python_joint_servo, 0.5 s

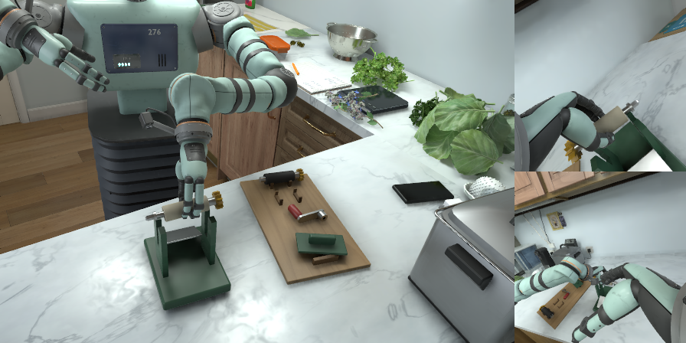R joints 54 53 -5 122 -121 94 -131, 427 -114 337, -17 80 -57, 98 16 -7, 81, tips 13 -10 103, 18 89 104, 3 90 105. L joints 77 28 -52 83 62 -91 97, 624 3 159, 18 -18 -97, -98 -5 -17, 22, tips 13 -22 104, 17 -57 105, 3 -57 105. Torso joints 287. Base. Camera 1148 -100 621, -75 33 -58, 34 94 10
right.servo_j([0.950, 0.930, -0.088, 2.121, -2.112, 1.639, -2.287])
right.gripper.move(0.081)
right.move_thumb(0.013, -0.010, 0.103)
right.move_index(0.018, 0.089, 0.104)
right.move_middle(0.003, 0.090, 0.105)
left.servo_j([1.349, 0.487, -0.913, 1.444, 1.078, -1.584, 1.688])
left.gripper.move(0.022)
left.move_thumb(0.013, -0.022, 0.104)
left.move_index(0.017, -0.057, 0.105)
left.move_middle(0.003, -0.057, 0.105)
torso.move(0.287)
base.move(0.000, 0.000, 0.000)

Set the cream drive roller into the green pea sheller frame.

left.servo_j([1.320, 0.482, -0.922, 1.443, 1.041, -1.548, 1.689])
left.gripper.move(0.007)
left.move_thumb(0.014, -0.037, 0.100)
left.move_index(0.017, -0.047, 0.102)
left.move_middle(0.003, -0.051, 0.103)
